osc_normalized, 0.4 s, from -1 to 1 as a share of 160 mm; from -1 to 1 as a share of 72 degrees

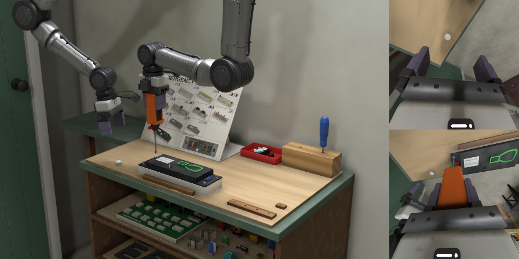R 103 120 247, 0 0 -100, -9 -100 0, 42. L 32 251 162, 4 -13 -99, -96 -30 0, 94. Base. Camera -1215 -943 737, 78 53 -33, 56 -83 -1

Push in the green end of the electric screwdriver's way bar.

[-0.006, 0.003, -0.050, 0.000, 0.000, 0.000, 0.32, 0.000, 0.000, 0.000, 0.000, 0.000, 0.000, -1.00, 0.000, 0.000, 0.000]
